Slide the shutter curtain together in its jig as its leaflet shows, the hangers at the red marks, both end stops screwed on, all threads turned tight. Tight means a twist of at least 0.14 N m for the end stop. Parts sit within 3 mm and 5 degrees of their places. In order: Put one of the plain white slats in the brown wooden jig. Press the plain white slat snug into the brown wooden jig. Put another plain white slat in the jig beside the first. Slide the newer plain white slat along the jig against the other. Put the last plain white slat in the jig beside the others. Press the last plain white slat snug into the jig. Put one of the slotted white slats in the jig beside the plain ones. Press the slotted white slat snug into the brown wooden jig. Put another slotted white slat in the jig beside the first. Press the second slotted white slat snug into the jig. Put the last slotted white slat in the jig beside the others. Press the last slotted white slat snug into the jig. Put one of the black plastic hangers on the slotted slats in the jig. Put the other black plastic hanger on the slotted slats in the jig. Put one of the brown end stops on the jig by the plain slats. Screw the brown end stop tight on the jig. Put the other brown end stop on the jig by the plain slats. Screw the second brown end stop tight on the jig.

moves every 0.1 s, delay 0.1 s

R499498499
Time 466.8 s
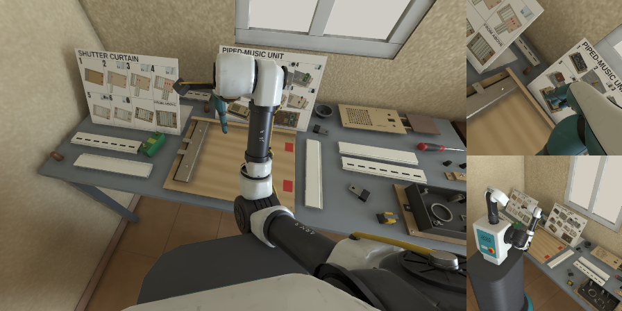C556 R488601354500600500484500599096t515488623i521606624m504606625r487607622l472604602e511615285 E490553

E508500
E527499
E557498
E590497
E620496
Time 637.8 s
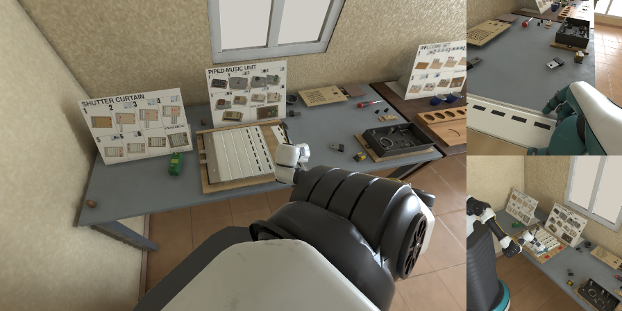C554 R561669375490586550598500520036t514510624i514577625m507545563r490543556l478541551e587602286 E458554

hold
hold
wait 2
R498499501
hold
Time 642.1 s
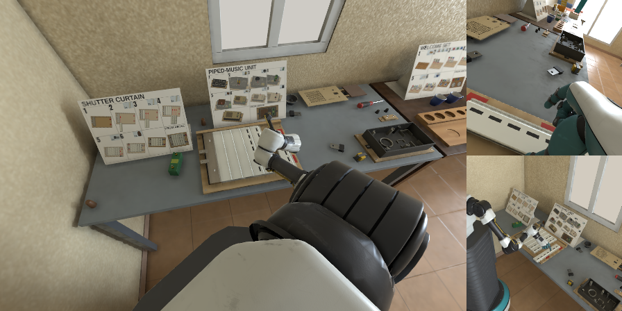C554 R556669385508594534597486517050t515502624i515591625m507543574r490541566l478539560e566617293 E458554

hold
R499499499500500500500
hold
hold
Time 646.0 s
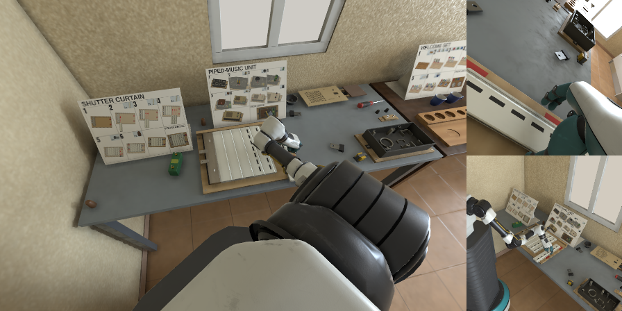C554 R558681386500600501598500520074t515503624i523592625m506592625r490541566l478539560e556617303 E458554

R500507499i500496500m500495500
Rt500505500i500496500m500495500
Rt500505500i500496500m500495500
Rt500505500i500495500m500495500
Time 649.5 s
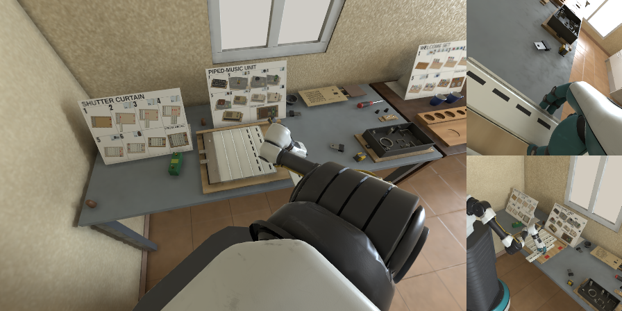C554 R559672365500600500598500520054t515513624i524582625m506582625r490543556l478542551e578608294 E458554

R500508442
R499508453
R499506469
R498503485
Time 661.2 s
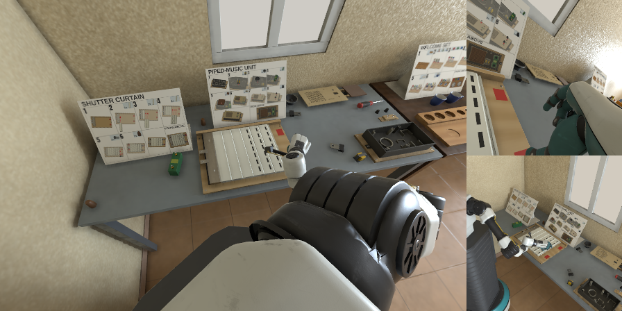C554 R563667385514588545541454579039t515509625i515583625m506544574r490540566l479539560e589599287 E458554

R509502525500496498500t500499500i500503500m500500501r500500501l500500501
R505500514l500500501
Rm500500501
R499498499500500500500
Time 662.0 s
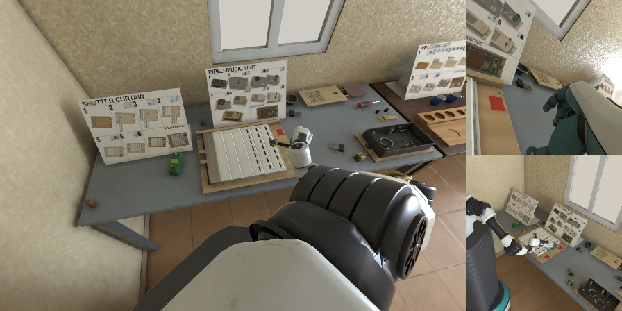C554 R567668393513588545536453581038t515510625i515583625m506544575r490540566l479539559e587599290 E458554

B496491505
B495487508
B493483510
B492479512
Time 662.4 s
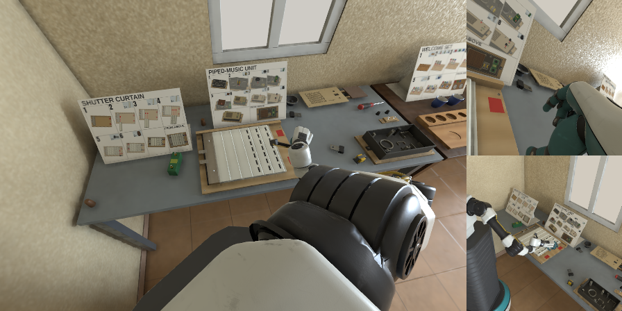C554 R568668393514588545536453581038t515510625i515583625m506544575r490540566l479539559e588600290 E458554

B491475514
B490472516
B488470518
B487468519
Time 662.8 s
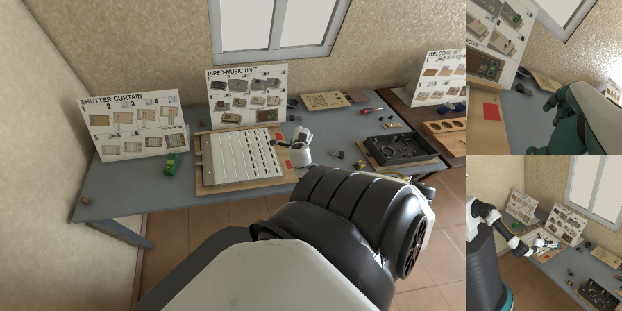C554 R567668393513588545536453581038t515510625i515583625m506544575r490540566l479539559e587600290 E458554

B487465521
B486463522
B486462522
B485461523
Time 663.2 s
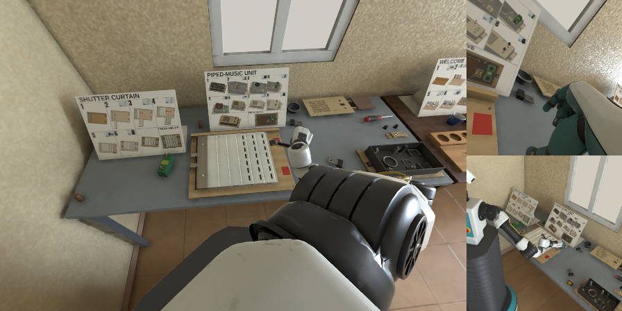C554 R567668393513588545536453581038t515510625i515583625m506544575r490540566l479539559e587600290 E458554

B485460524
R498498500 B485460524
B485459524
B485460523
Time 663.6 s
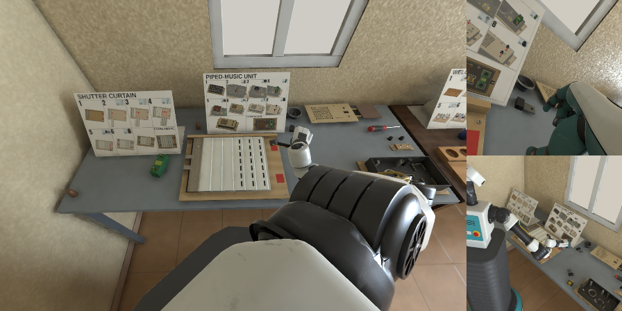C554 R567668393513588545536453581038t515510625i515583625m506544575r490540566l479539559e587600290 E458554

B485461523
B486462522
B486464521
B487465521
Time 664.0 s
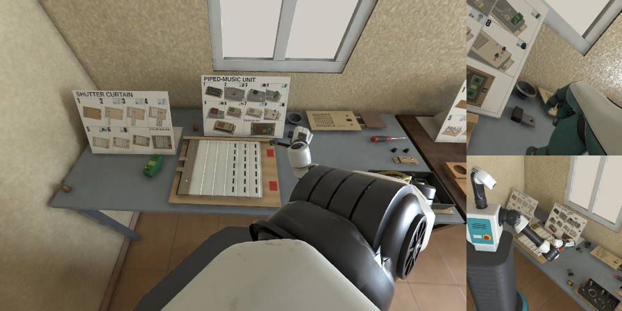C554 R567668393513588545536453581038t515510625i515583625m506544575r490540566l479539559e586600290 E458554

B488469519
B489472517
B490474515
B491477513
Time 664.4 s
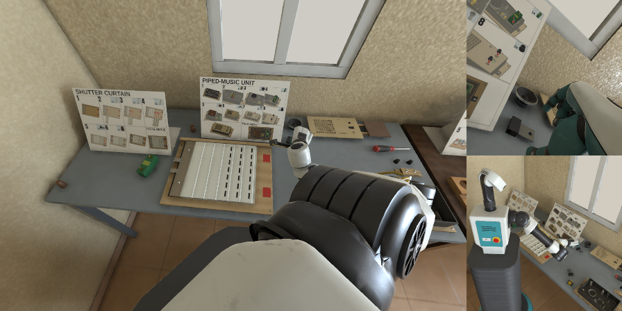C554 R567668393513588545536453581038t515510625i515583625m506544575r490540566l479539559e586600289 E458554

B492481511
B494484510
B496488508
B497492505
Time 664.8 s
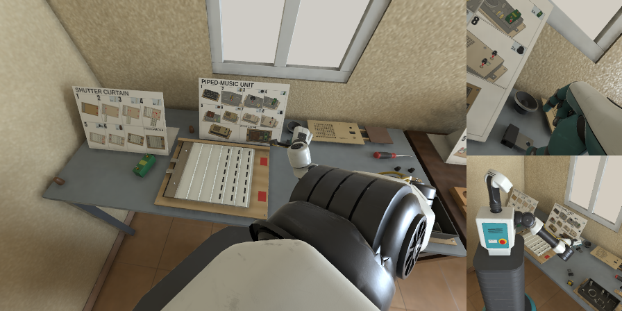C554 R567668393513588545536453581038t515510625i515583625m506544575r490540566l479539559e586600289 E458554

hold
hold
hold
hold
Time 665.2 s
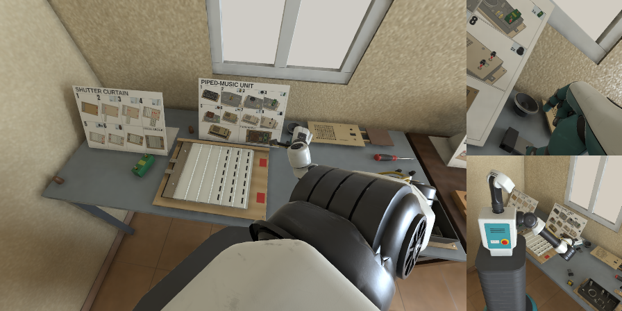C554 R566668393513588545536453581038t515510625i515583625m506544575r490540566l479539559e587599289 E458554

hold
R500504504495500501500t500502500i500498500
R500509508489500503500t500503500i500497500m500500499
R501514514483500505500t500509499i500491499m500500497r500500498l500500498
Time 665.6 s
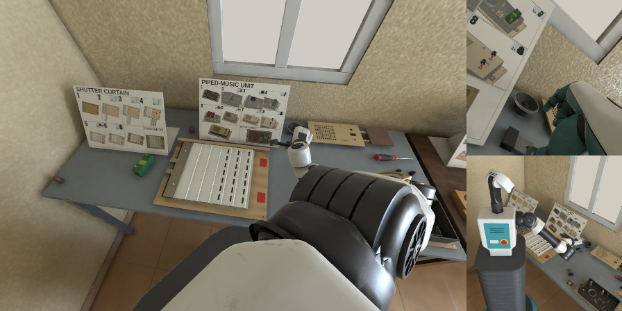C554 R567669393513589543536455582038t515510625i515583625m506544575r490540566l479539559e587600290 E458554

R502519518478501506500t500502500i500497500m500500499r500500499l501500500
R501521519476501507500i500501500m500500501r500500501l500500501
R500521517477500507500t500497500r500500501l500500501
R500520512483500505500
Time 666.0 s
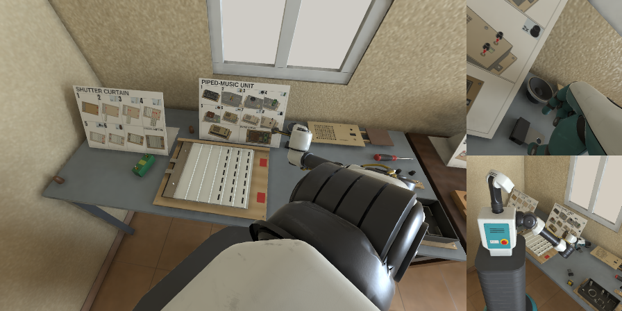C554 R568678400504599512540487591032t515514625i515579625m506543574r490540566l479539559e577604300 E458554

R499517505491500502500
R499514500496500501500
R499512499499500500500t500506500i500496500
R499507499i500495500
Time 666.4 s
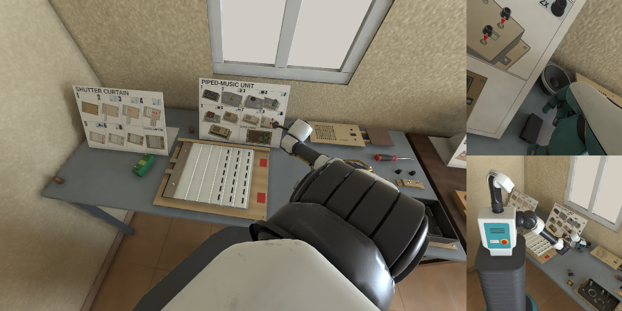C554 R568685401500600500540500592033t515513624i515580625m506544574r490540566l478539559e571608303 E458554

R499502499i500495500
Rt500504500i500496500
Rt500504500i500496500
Rt500504500i500496500
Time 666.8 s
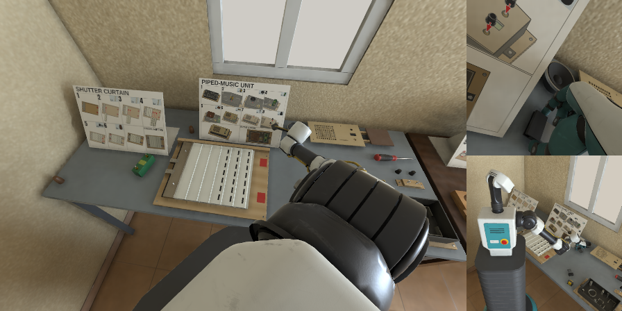C554 R568687402500600500540500592024t515519624i515574625m506544574r490540566l478539559e568610303 E458554

Rt500501500i500499500
Rt500508499i500492499m500500499r500500499l501500499
Rt501514497i501486497m500500497r500500497l501500497
Rt501517496i502483496
Rt501518496i502482496m500500497r500500497l501500497
R499492499m500500497r500500497
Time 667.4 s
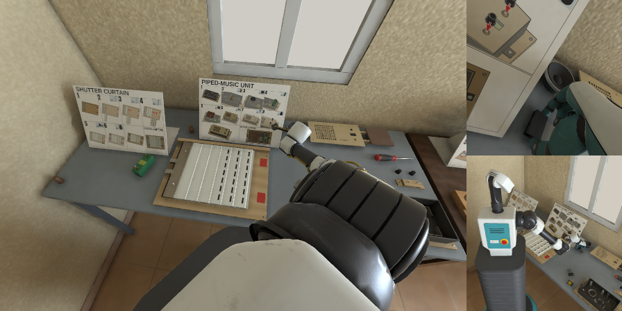C554 R568687402500600500540500592020t515522624i515572625m506544571r490540563l479539557e568610303 E458554

R499484498502500499500m500500497r500500497l500500498
R499476497507500498500m500500497r500500497l500500498
R499474494512500496500
R498473492517500494500m500500497r500501497l500501498
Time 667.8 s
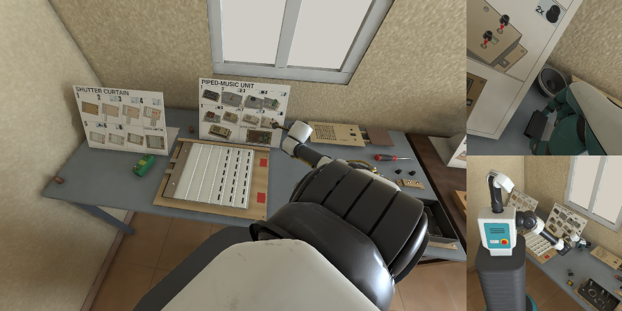C554 R568681401502600506540494591020t515522624i515572625m506544567r490540560l479539554e574607302 E458554

R496476490521500494500
R495481491520500495500m500500497l500501498
R496487494514499496500m500501498r499501499l500501499
R498492498508499498500
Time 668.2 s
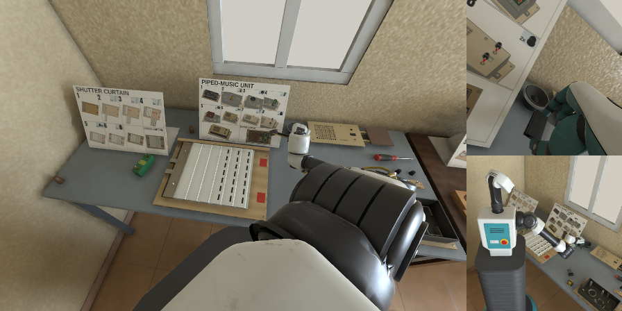C554 R567672399510594532539467586020t515522624i515572625m506544564r490541557l479540552e582603295 E458554

hold
R499499500m500501499r500501499l500501499
hold
R498498498
